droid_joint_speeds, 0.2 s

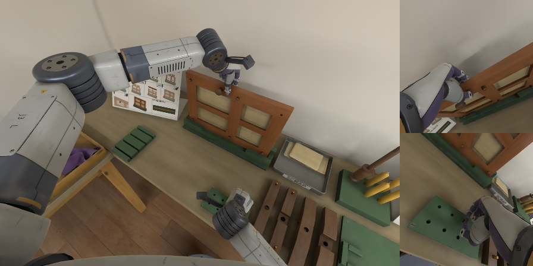R joints -11 13 -44 121 -33 -93 70, 341 -104 20, 0 -1 -100, 87 -49 0, 1, tips 18 34 106, 19 57 107, 7 43 71, -10 40 63, -21 40 56. L joints 91 13 -90 73 70 -55 40, 667 -71 311, 1 -10 -100, -88 48 -6, 19, tips 15 -31 126, 22 -65 128, 4 -65 129, -10 -40 66, -22 -39 59. Torso joints 830. Base. Head 4 50. Camera 126 5 697, 64 5 -77, 7 -100 0

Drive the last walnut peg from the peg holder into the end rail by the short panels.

[0.02, -0.03, -0.02, 0.17, -0.05, -0.16, -0.11, 1.00, 0.000, 0.000, 0.000, 0.001, -0.007, -0.002, 0.000, 0.000, -0.006, 0.000, -0.001, -0.005, 0.000, -0.001, -0.007, 0.00, 0.01, 0.00, 0.01, 0.00, 0.00, 0.00, 0.96, 0.000, 0.000, 0.000, 0.000, 0.000, 0.000, 0.000, 0.000, 0.000, 0.000, 0.000, 0.000, 0.000, 0.000, 0.000, 0.000, 0.000, 0.000, 0.00, 0.00, 0.00]
